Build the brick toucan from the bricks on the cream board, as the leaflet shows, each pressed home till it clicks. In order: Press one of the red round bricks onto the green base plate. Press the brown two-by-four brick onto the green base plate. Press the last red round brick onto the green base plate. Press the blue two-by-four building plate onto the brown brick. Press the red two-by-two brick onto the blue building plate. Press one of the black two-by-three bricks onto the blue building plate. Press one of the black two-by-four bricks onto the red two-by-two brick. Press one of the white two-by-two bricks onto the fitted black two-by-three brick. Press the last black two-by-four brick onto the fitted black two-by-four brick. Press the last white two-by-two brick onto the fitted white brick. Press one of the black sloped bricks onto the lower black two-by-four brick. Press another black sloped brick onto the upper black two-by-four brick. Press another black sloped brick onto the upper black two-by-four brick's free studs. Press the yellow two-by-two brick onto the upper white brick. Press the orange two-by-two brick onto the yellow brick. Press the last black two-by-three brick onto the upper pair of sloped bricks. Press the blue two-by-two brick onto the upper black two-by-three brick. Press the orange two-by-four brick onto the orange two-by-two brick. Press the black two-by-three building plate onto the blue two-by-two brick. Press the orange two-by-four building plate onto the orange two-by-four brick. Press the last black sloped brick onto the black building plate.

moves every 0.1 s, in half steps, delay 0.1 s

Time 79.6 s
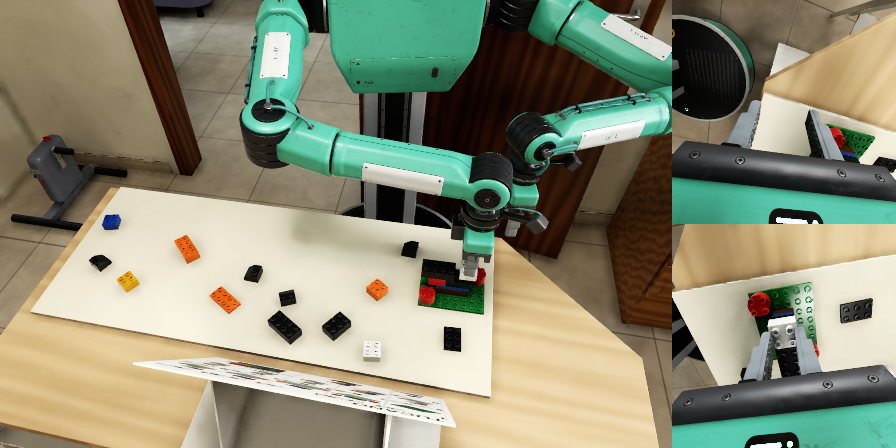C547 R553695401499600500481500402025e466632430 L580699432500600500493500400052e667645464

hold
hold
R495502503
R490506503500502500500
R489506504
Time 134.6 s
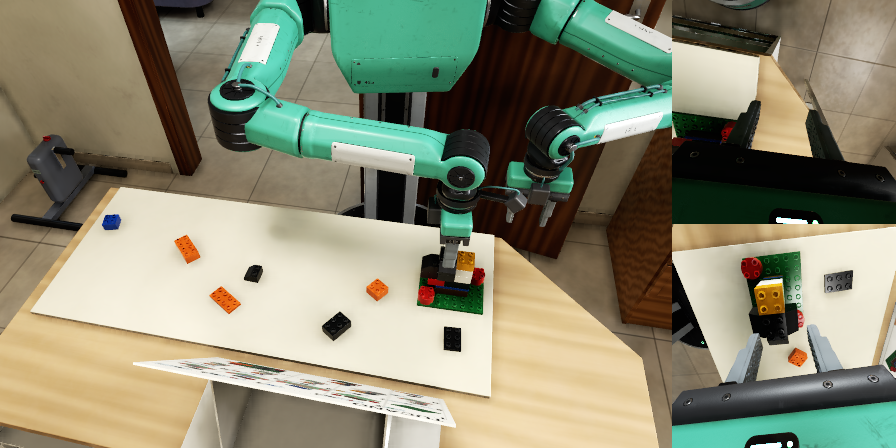C547 R536682399500600500493500400052e449623431 L583692427500600500597500477052e668643464

R381510484500462500500 L409476473499514498500e427500424
R382516486498460501500 L400474469500518500500e414498420
R384518485498460501500 L394474468500520500500
R384518485500458500500 L394474468500522500500
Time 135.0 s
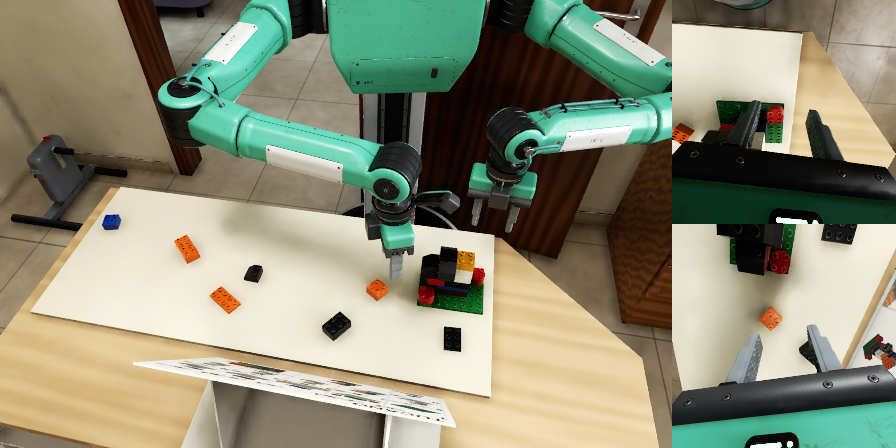C547 R510685395500600499523499403052e427625438 L562687420500600501593500464052e650643447

R384518485500458500500 L395474469498524501500
R384518485499460503500 L394474468498524501500
R384516485499460503500e436500541 L394480468500522500500
R386516486500462500500e438502544 L394488468500522500500
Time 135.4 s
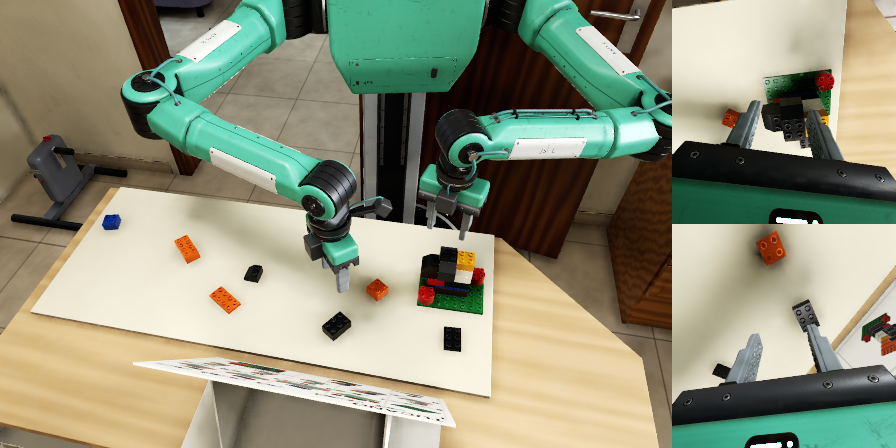C547 R484690391500600500552500415052e410626447 L539682412500600501586500448052e627641435

R394516487500468500500e446502542 L397506468498524501500
R406514489500474500500e458504535 L403526470498524501500
R433508492498482501500 L420554472498520501500
R459504496498490501500 L440578479498518501500
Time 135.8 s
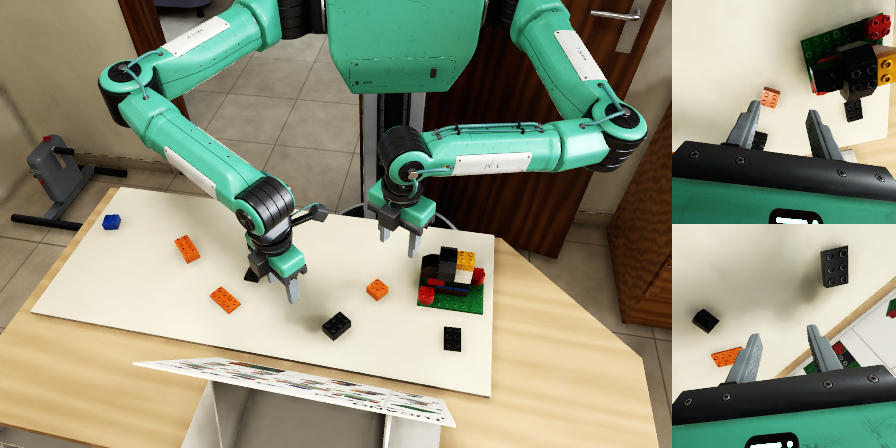C547 R463693388501600500568499427052e400626456 L517688405501600501575500434052e606642430

R483502498 L463586487498516501500
L483580494498514501500
R504496503501500502500 L495562498498508501500e490524506
L501540502498504501500
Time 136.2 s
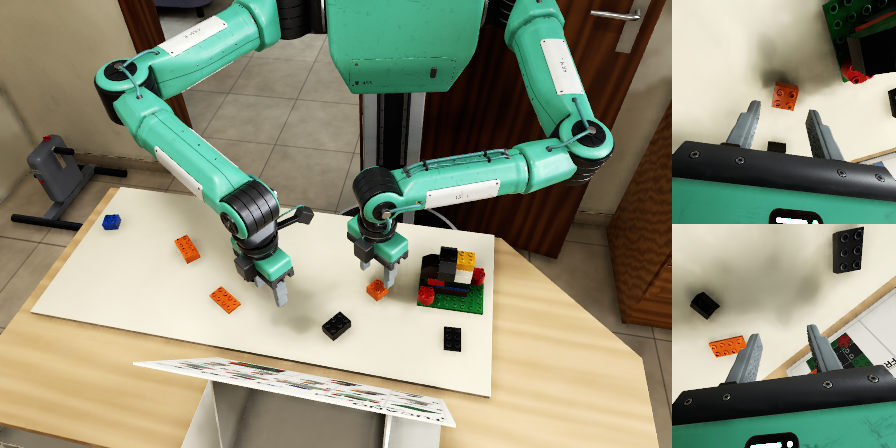C547 R461694388500600500569500428052e399626457 L511705403501600500568500427052e599649431

L503518501
hold
hold
hold
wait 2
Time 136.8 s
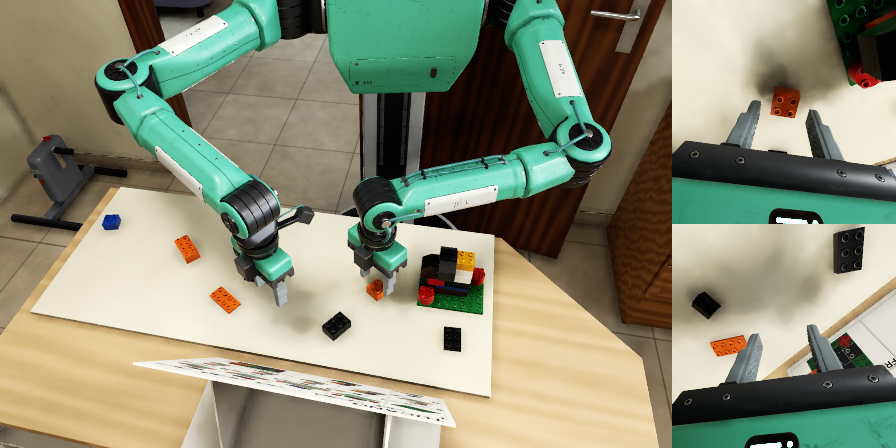C547 R460693388500600500569500428052e399626457 L511708403500600500568500426052e600650431

R505498502 L504498503
R508498502 L506498503
hold
hold
hold
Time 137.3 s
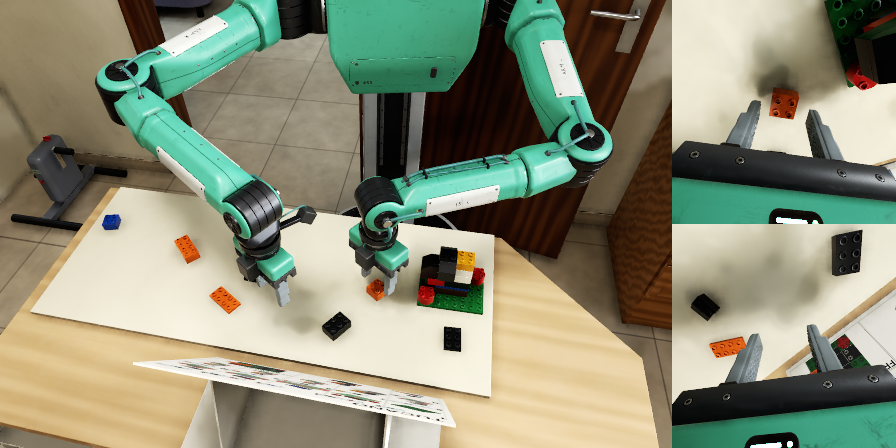C547 R461693388500600500569500428052e399626456 L512708403500600500568500426052e600650431

L501504502500502500500
L501510502
L501512502
L502512503
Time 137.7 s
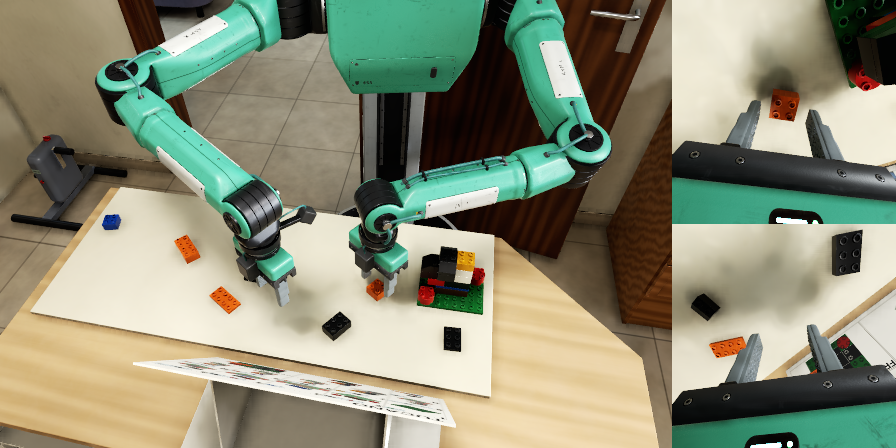C547 R461693388500600500569500428052e399626456 L512710403500600500567500426052e600651431

hold
hold
hold
L503498501500500500460
L503498501500500500460
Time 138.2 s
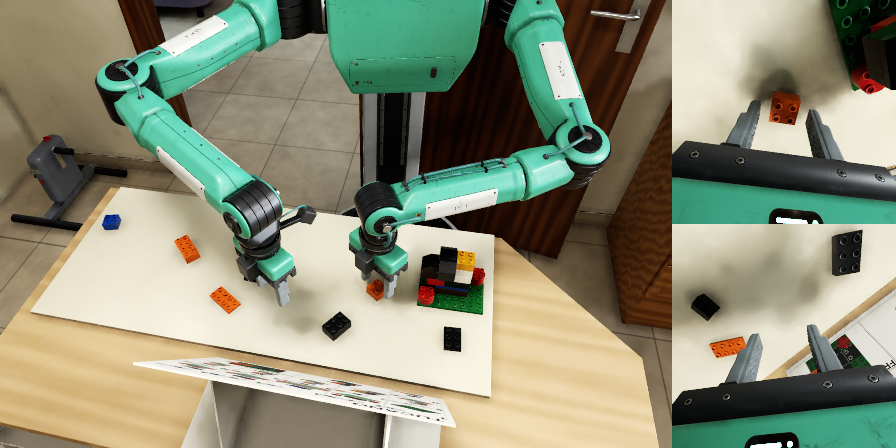C547 R461693388500600500569500428052e399626456 L512711403500600500567500426052e600651431

L501498502500500500460
L501498502500500500475
hold
hold
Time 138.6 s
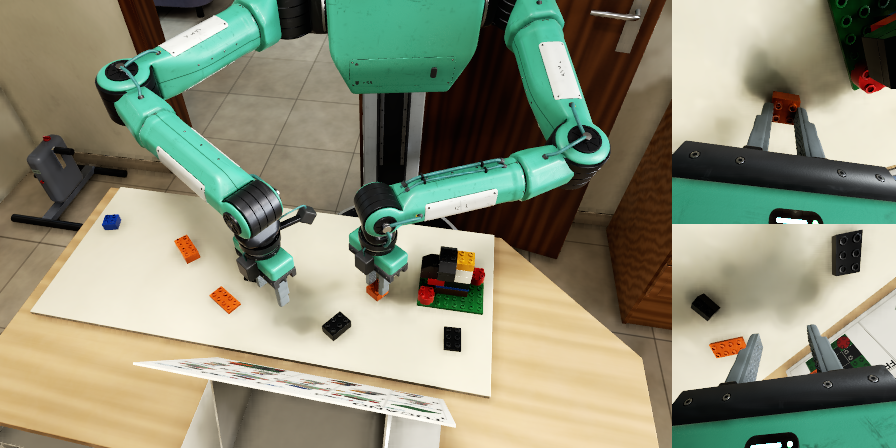C547 R461693388500600500569500428052e399626456 L512711403501600500567500426025e600651431

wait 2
L504486503
L504468503500502500500
L506446503500510500500
L508428502500520500500
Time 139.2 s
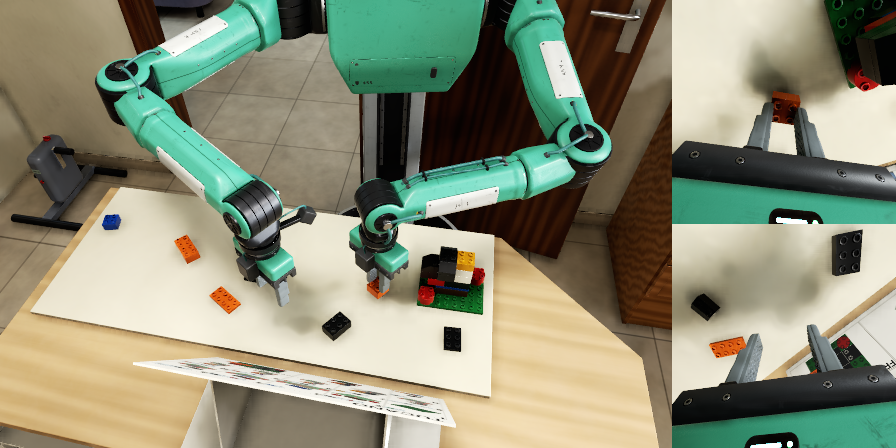C547 R461693388500600500569500428052e399626456 L512707403501600500566500425025e601648431

L520414503501532502500
L531406501501544502500e527448491
L551414501500548500500e544448496
L569426500500550500500e558454502
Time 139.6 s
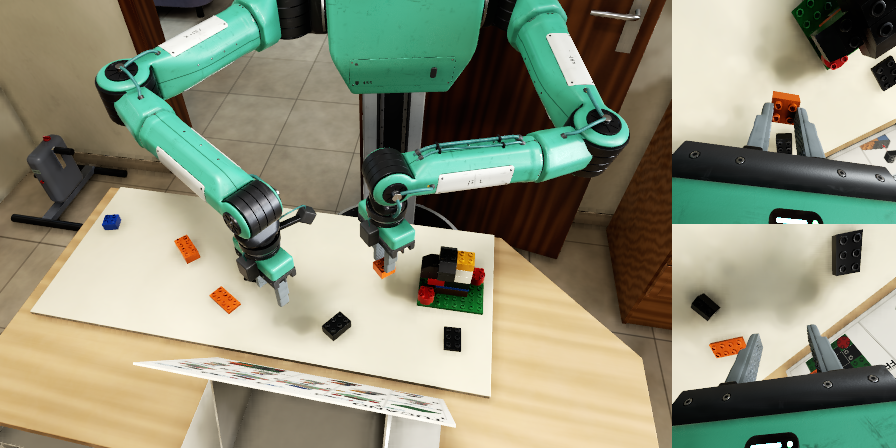C547 R461693388500600500569500428052e399626456 L517688403500600500543500410025e608638429

L584448498502552499500e572470510
L596470499502552499500
L602486498502550499500
L604496497502546499500
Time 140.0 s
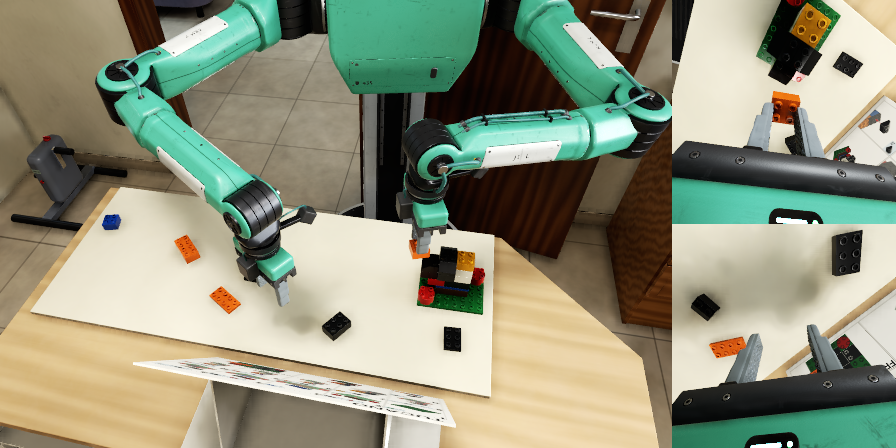C547 R461693388500600500569500428052e399626456 L536678402500600501505501400025e626633433

L593502498500536500500
R501498502 L578506500500524500500
L550512499499512498500
L525516500
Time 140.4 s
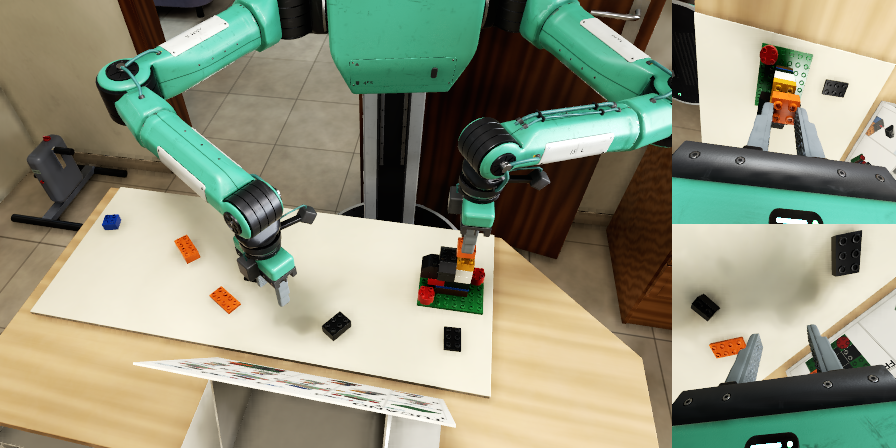C547 R461693388500600500569500428052e399626456 L555679401500600501481501402025e639634439

L510512501
hold
hold
hold
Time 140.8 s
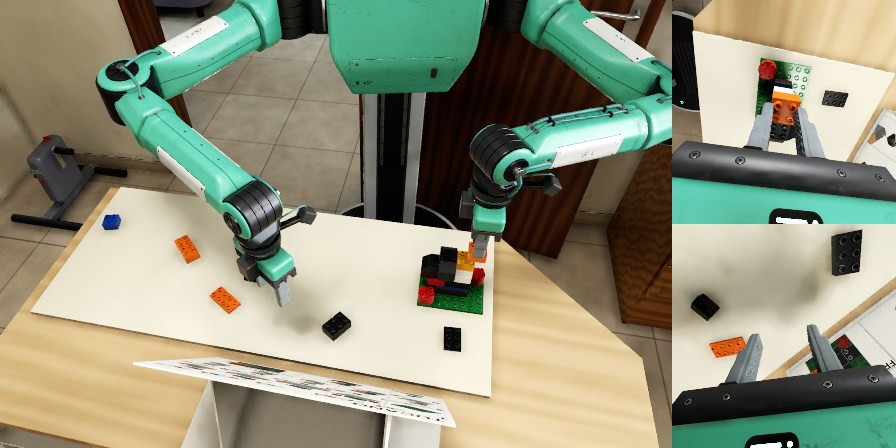C547 R461693388500600500569500428052e399626456 L557681401500600501480501402025e640635440

hold
hold
L498498501
hold
L499498503
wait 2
L501502502501500502500
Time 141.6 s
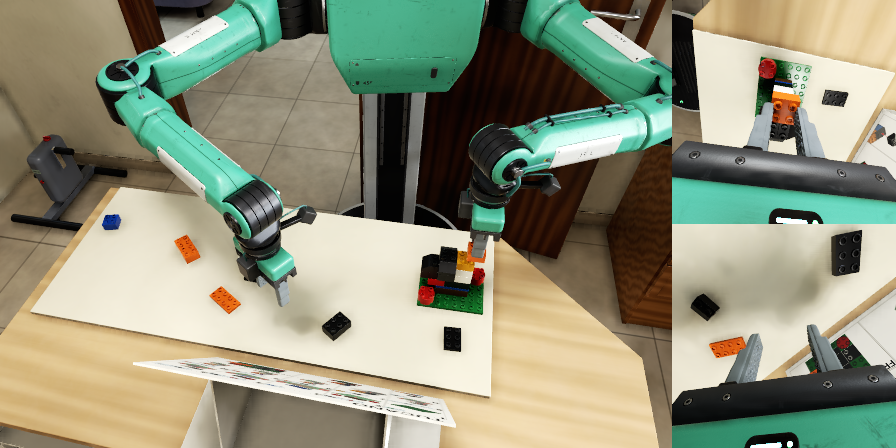C547 R461693388500600500569500428052e399626456 L556681401500600501480501402025e640635440

L499506503
L502508503
L505506504
L503502501
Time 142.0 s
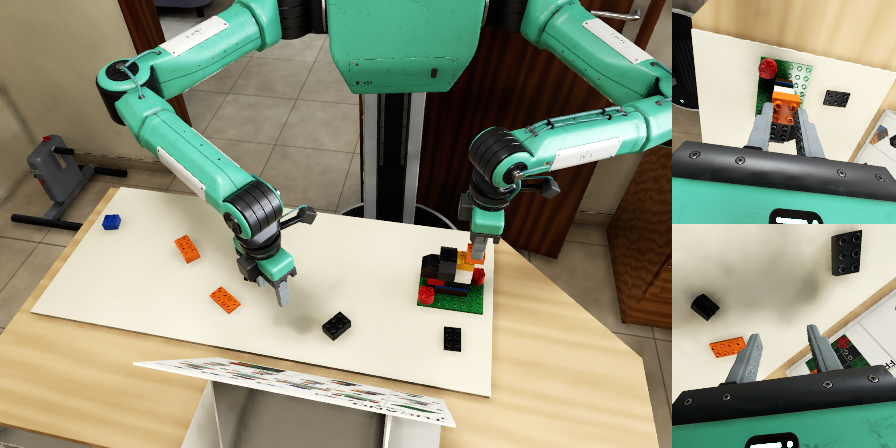C547 R461693388500600500569500428052e399626456 L557683401499600501480501402025e641636440

L500502500
L501512502
L501520502e501506502
L501516502e500500500
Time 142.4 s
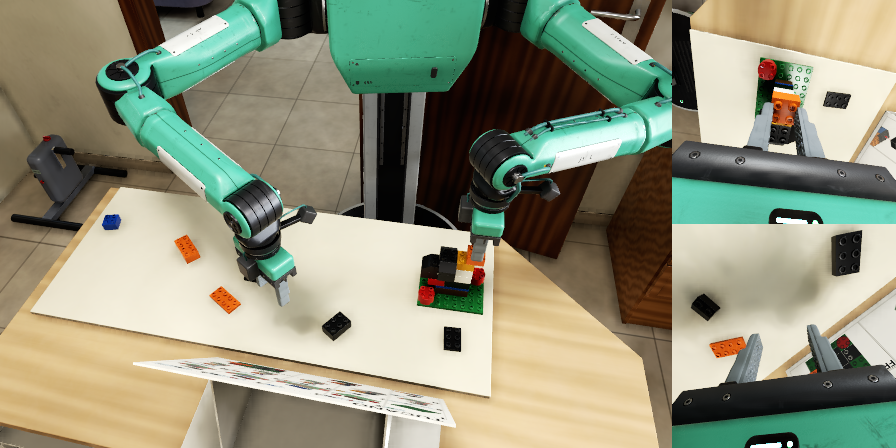C547 R461693388500600500569500428052e400626456 L557684401499600501480501402025e640636440

Le497504499
L501508502
L501502502
L501500502
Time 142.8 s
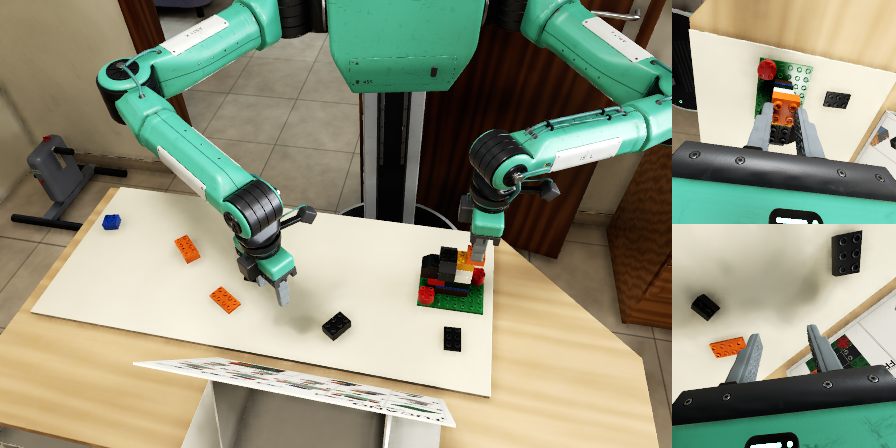C547 R461694388500600500569500428052e400626456 L557684401499600501480501402025e641635440

hold
hold
R512502500 L502500503500500500527
R524508498 L502498503
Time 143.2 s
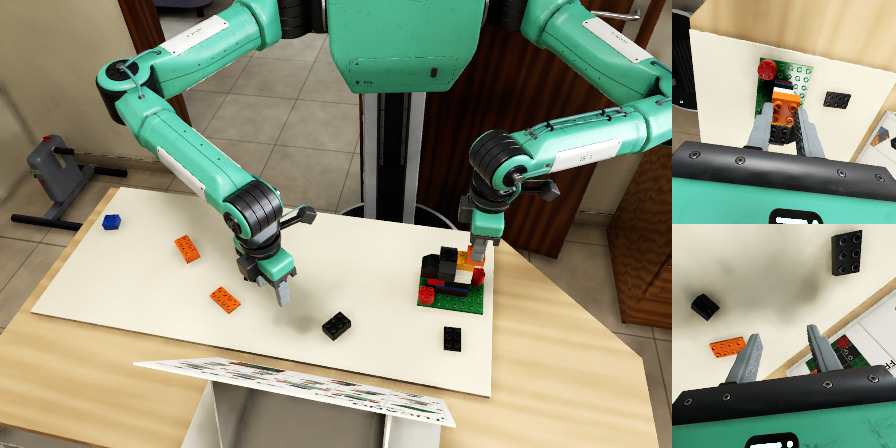C547 R462694388500600500569500428052e400627456 L557684401500600501480501402025e641635440

R544516496 L502486503
R561524493 L507472508
R577532491 L526468526
R588534489 L550476548
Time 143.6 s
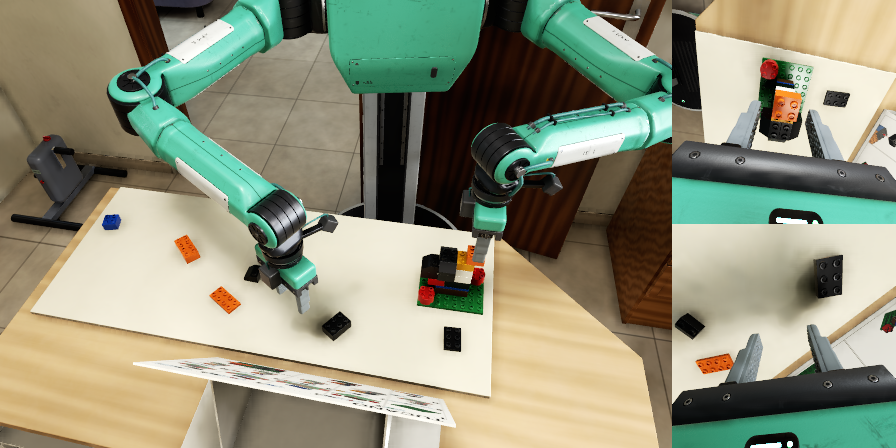C547 R475699386500600500569500428052e409630449 L559680404500600502480501402052e643634441

R584532490 L570494566
R569526493 L580514577498500501500
R548518496499500498500 L583530577497500499500
R529510498 L579538575
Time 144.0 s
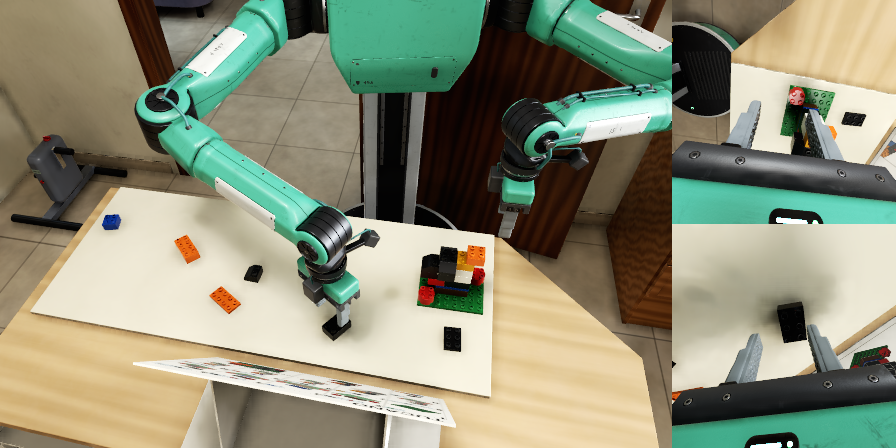C547 R490706384500600500569500428052e420634442 L576682419499600500480500402052e661635455

R512504500 L564544565
L549546550
R498500501 L528540530e529506534
L513530515
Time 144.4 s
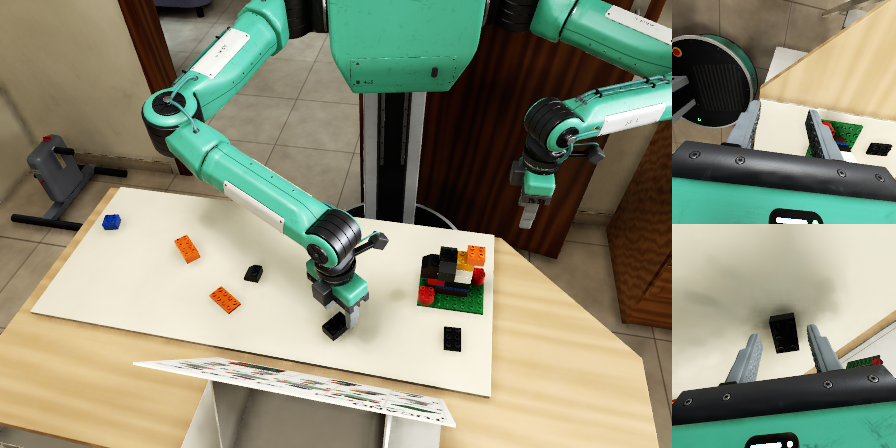C547 R492706383500600500569500428052e421634442 L587692430500600500480500402052e672637468

L503514505
L499504503
hold
hold
hold
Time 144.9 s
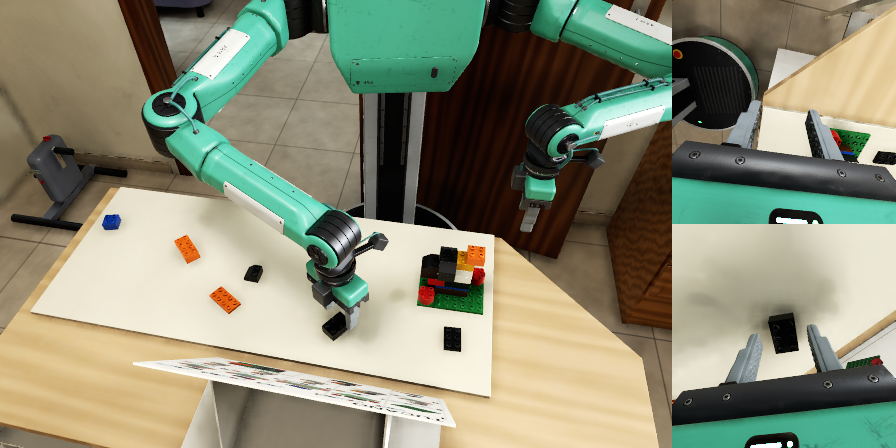C547 R492707383500600500569500428052e421635442 L587694431500600500480500402052e672638468

hold
R497498502
R494498501 L498498501
hold
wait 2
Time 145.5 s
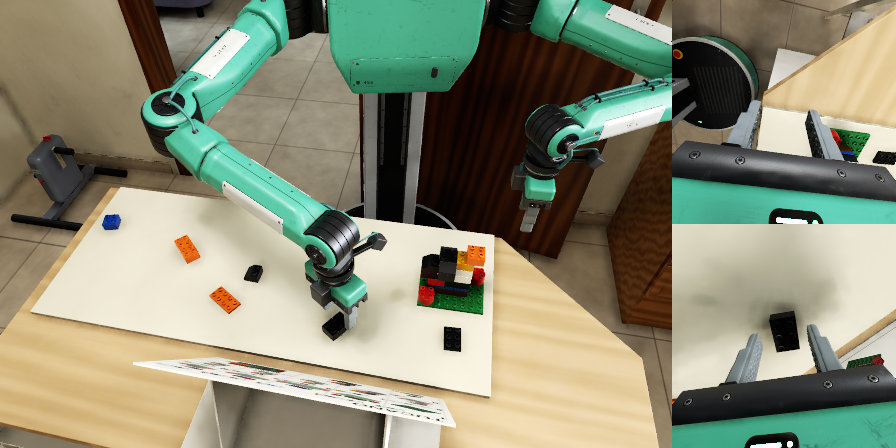C547 R491706383500600500569500428052e421634442 L587694430500600500480500402052e672638468

R501506502
R499512503
R499516503500502500500
R498514501
R499508503
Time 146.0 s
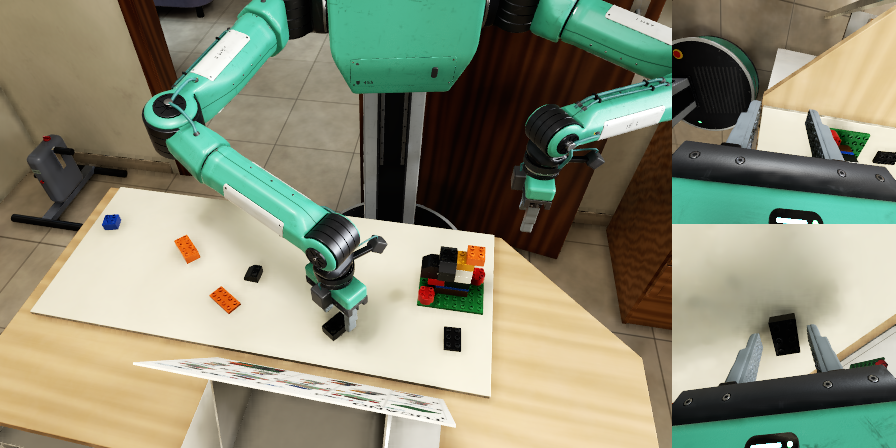C547 R491709383500600500569500427052e421636442 L587694430500600500480500402052e672638468

hold
hold
hold
R498498501500500500460
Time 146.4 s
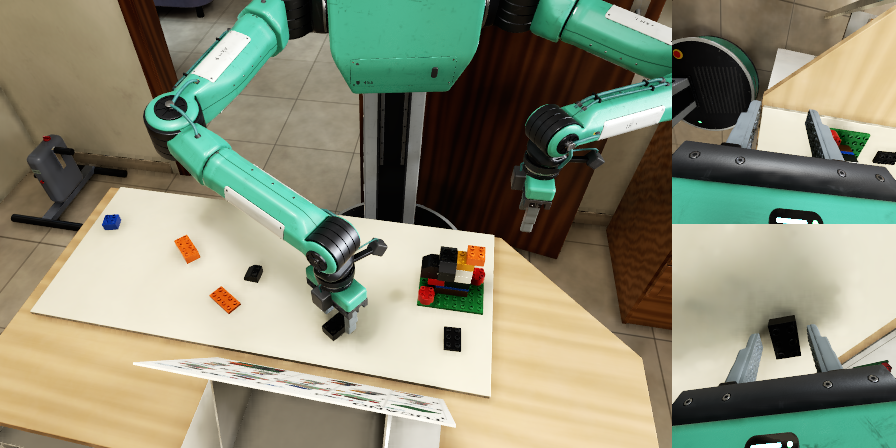C547 R491710383500600500569500427052e421636442 L587694430500600500480500402052e672638468

R498498501500500500460
R499498503500500500460
R499498503500500500473
hold
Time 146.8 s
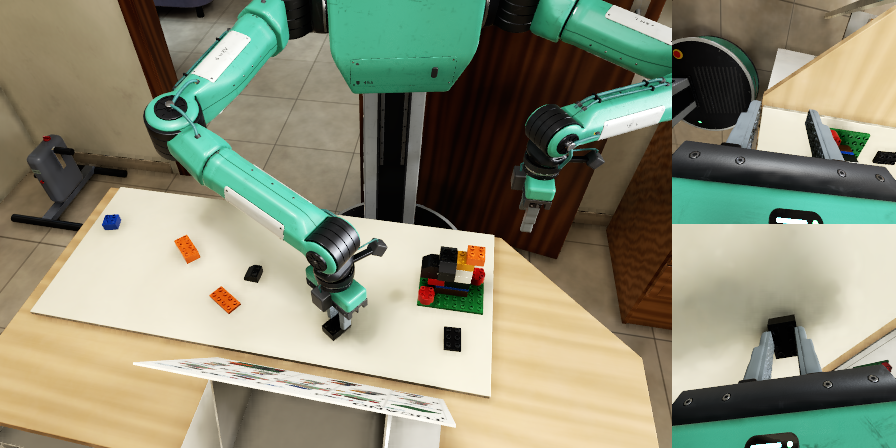C547 R491710383500600500569500427025e421636442 L587694430500600500480500402052e672638468

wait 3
R504486503
R510470506500502500500
R530454513500510500500
R550444520500522500500
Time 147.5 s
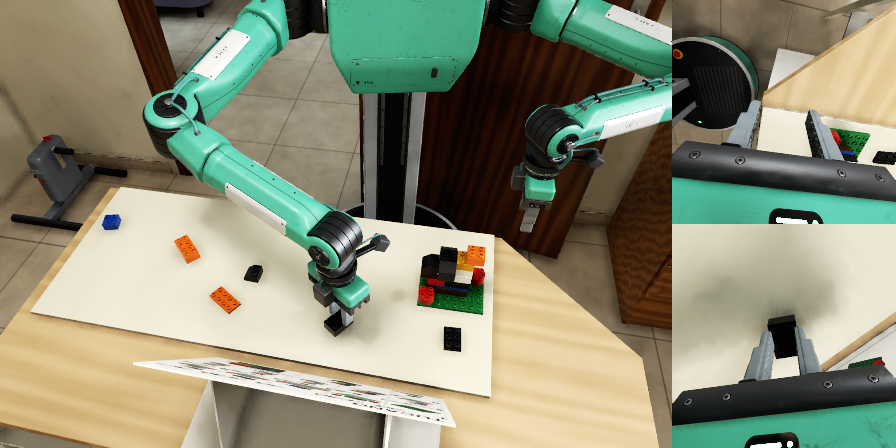C547 R494705384500600500566500425025e422634441 L587694430500600500480500402052e672638468

R568438526500534500500 L499498503
R578436529500542500500
R584436531502548499500e552468475
R585440532502552499500
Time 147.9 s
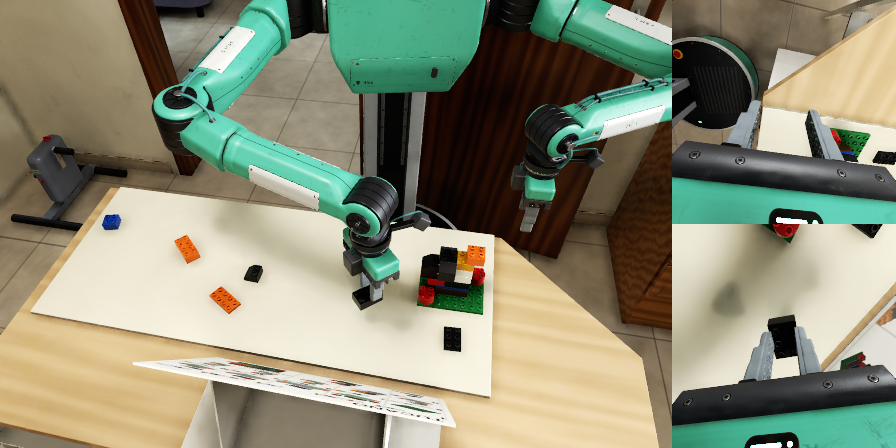C547 R511691390500600500540500408025e431628437 L587694430500600500480500402052e672638468

R585442532500552500500
R586444534500552500500
R589448535502550499500
R588456533502546499500
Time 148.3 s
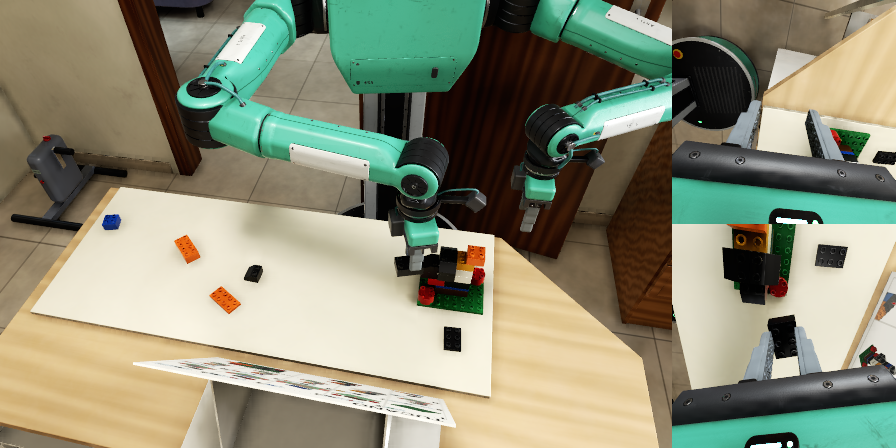C547 R531679397500600500502500400025e445622432 L587694430500600500480500402052e672638468

R582478532500538500500
R569500528500528500500
R541518516500514500500
R513526507
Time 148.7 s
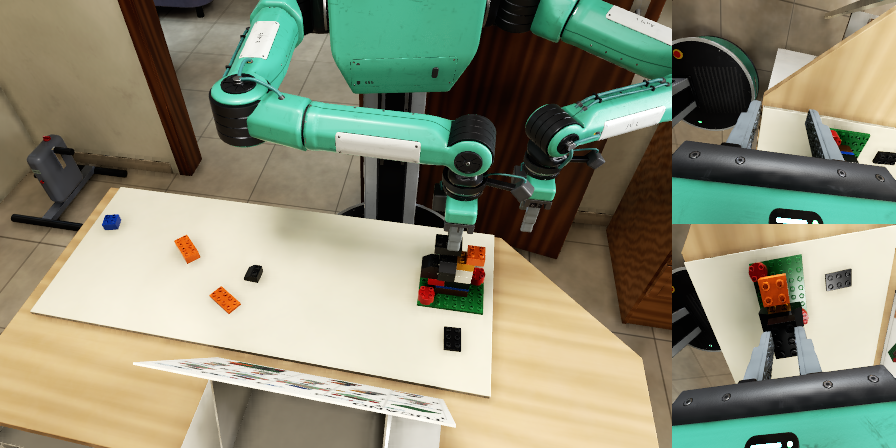C547 R546678402499600500480500402025e457621430 L588694431500600500480500402052e672638468

R499516503
R497504504
hold
hold
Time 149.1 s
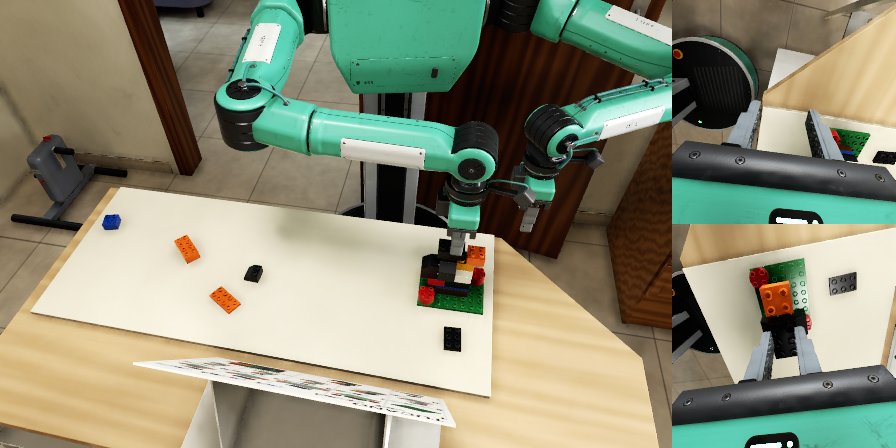C547 R546681402499600500480500402025e458623430 L587694430500600500480500402052e672638468

R503502501
R504508500
R505508502
R503504501
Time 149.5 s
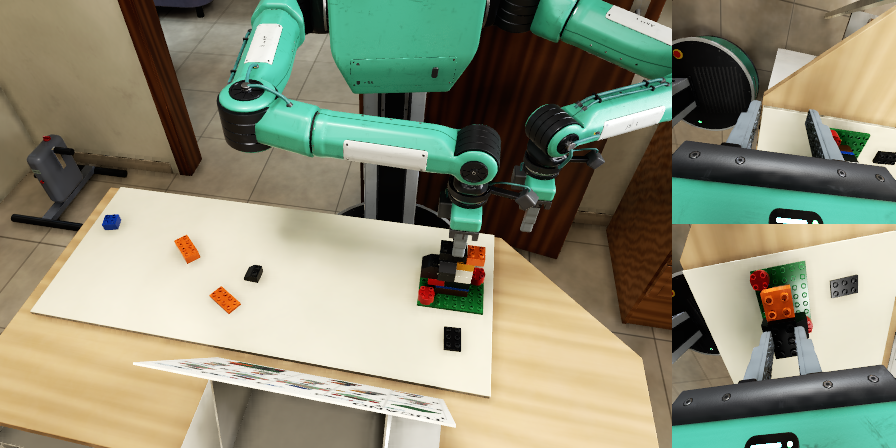C547 R547682402499600500481500402025e459623430 L587694430500600500480500402052e672638468

R499504503
R496506505
R497520504
R499532503
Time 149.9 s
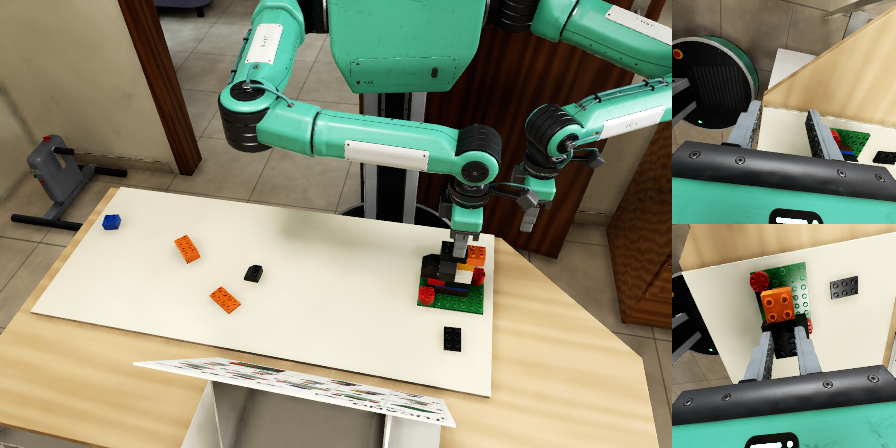C547 R547683402500600500481500402025e459624430 L587694431500600500480500402052e672638468

R499530503
R497524502
R497512502
R497502502
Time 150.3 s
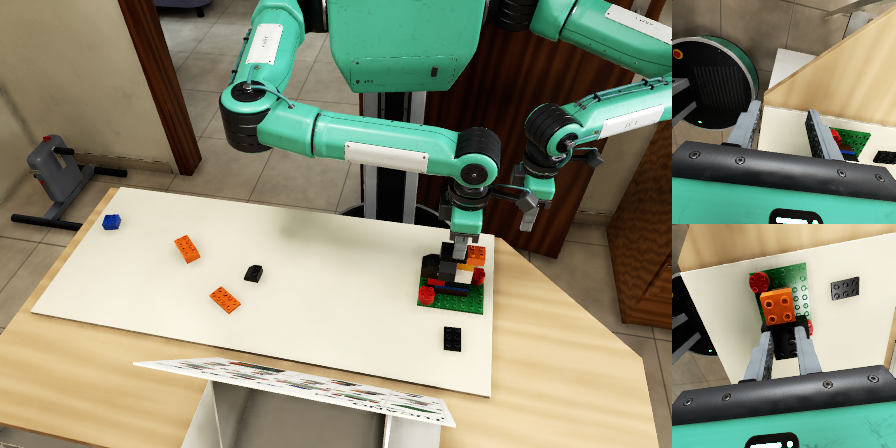C547 R547684402500600500481500402025e459624430 L587694431500600500480500402052e672638468

R497500502
hold
hold
hold
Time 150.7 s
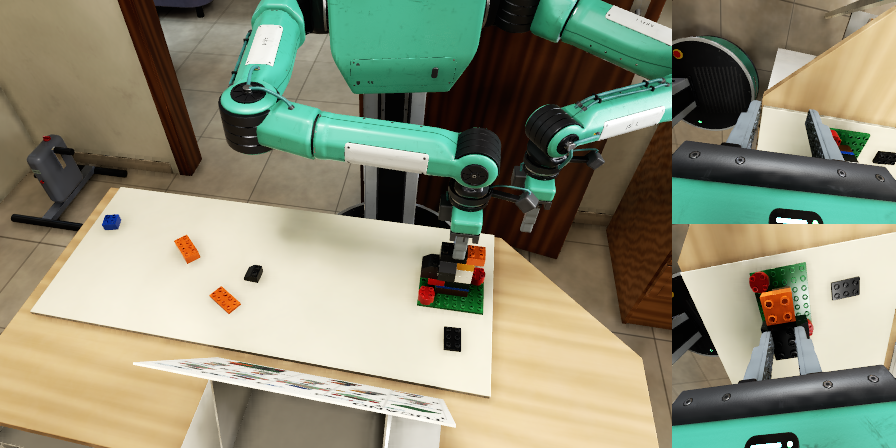C547 R547684402500600500481500402025e459624430 L587694430500600500480500402052e672638468

R498500501500502500527
hold
hold
R497502504
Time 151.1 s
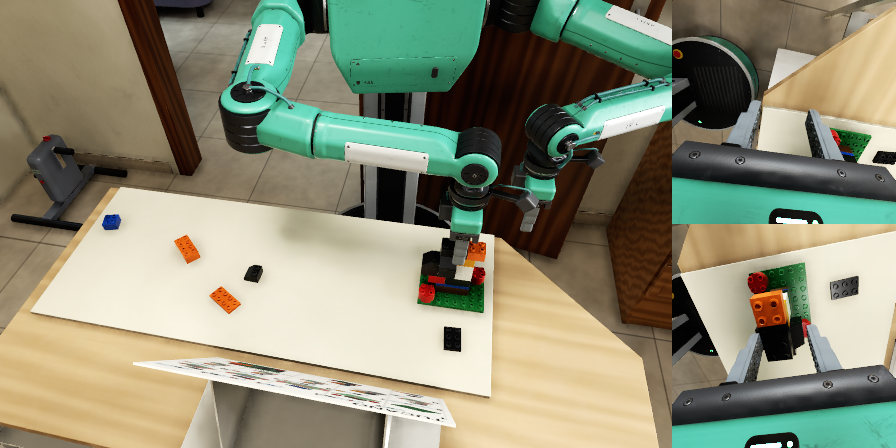C547 R547683402499600500480500402051e459624430 L587694430500600500480500402052e672638468

R497500504
R491486505
R482472508
R453468515500498500500
R424474524
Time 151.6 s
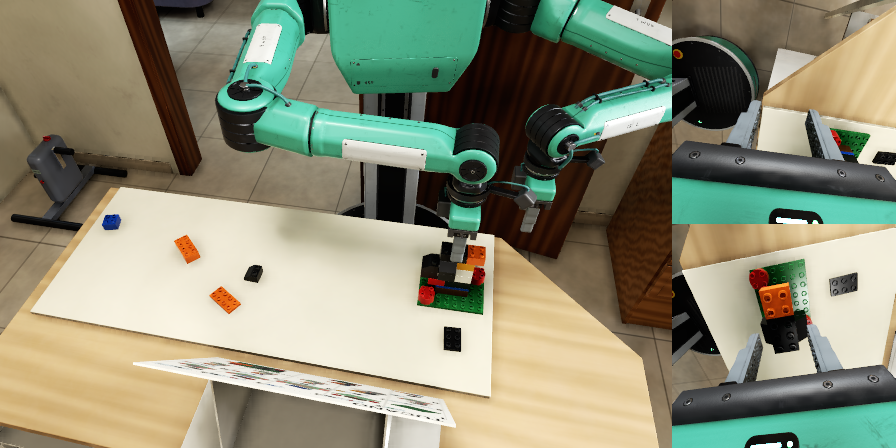C547 R545680403499600500480500402052e454622430 L587694430500600500480500402052e672638468

R399488529500496500500
R387502532500496500500
R383512534500496500500
R384516535500496500500
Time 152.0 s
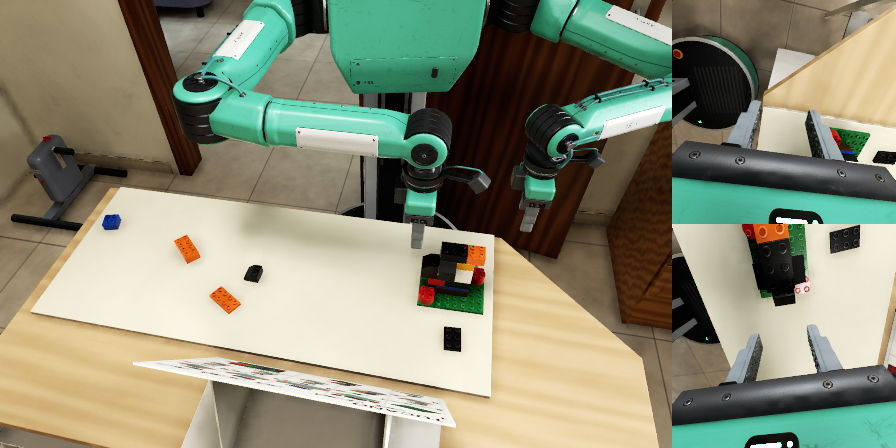C547 R522678409500600500482500402052e431622437 L587694430500600500480500402052e672638468

R384518535500496500500
R383520534500496500500
R383520534501496502500e403502564
R383518534501496502500
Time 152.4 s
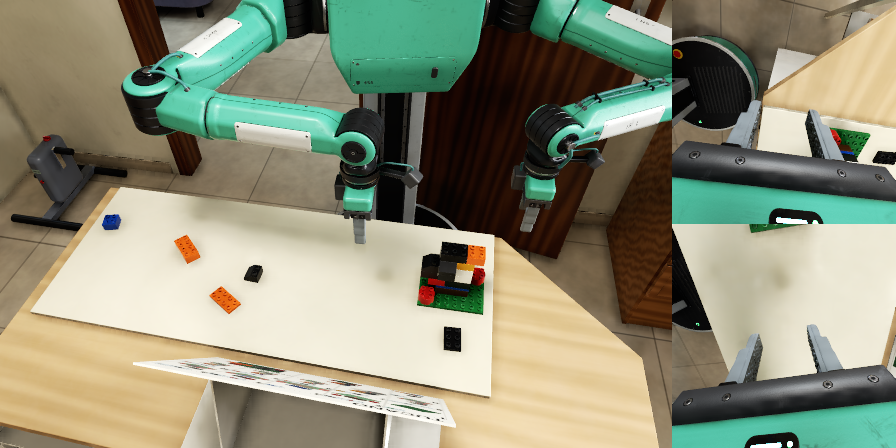C547 R497683416500600499486499401052e407623450 L587694431500600500480500402052e672638468

R385518533500494500500
R386518534500494500500
R386518534501496502500
R386518534501496502500e431500594
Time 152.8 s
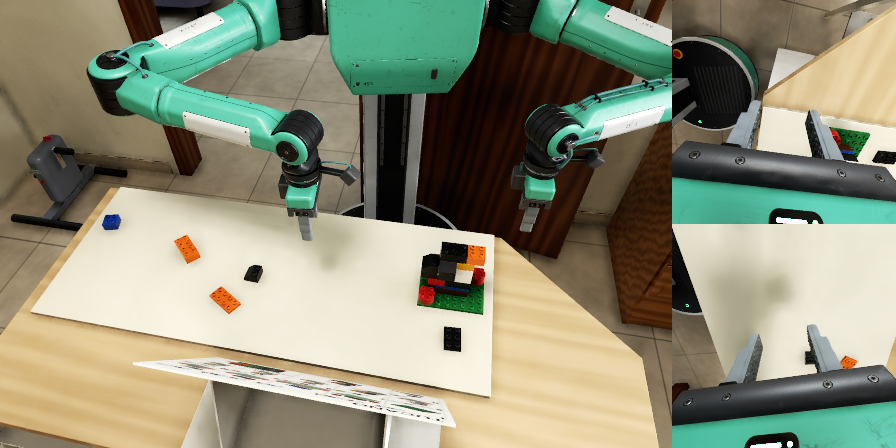C547 R471687423500600499490499401052e388625469 L587694430500600500480500402052e672638468

R386520534501494502500e435500601
R386520534500494500500e445500602
R385520533500496500500e454500602
R387518532500496500500e464500599
